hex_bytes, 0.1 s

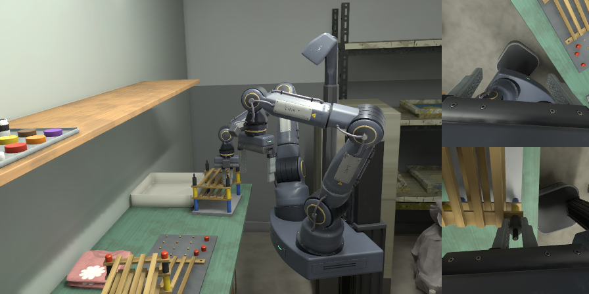R 6 623 1860, 0 100 0, 99 0 -13, 18. L 90 384 1211, 0 100 0, -62 0 79, 110. Base. Camera 793, -1 24 97, 100 4 0

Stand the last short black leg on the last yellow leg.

8037FA7FA7FF8007F8B30800800800800800800000800800800
